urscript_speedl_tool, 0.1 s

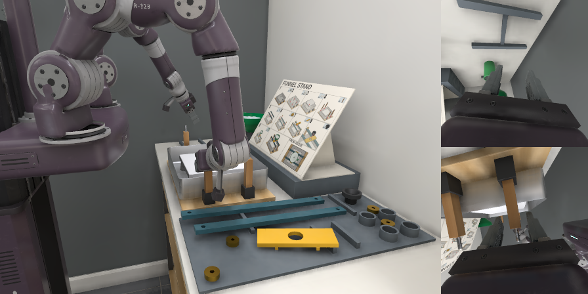R -36 281 737, -25 47 84, -96 0 -28, 50. L -126 260 1309, 34 82 47, -40 -33 85, 50. Base. Camera 406, 0 30 96, 100 1 0

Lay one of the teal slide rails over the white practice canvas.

speedl(in_tool([-0.043, 0.001, -0.081, 0.00, 0.00, 0.00]), a=5) # right
rq_move(119) # right
speedl(in_tool([0.000, 0.000, 0.000, 0.00, 0.00, 0.00]), a=5) # left
rq_move(119) # left
set_base([0.000, 0.000, 0.00])
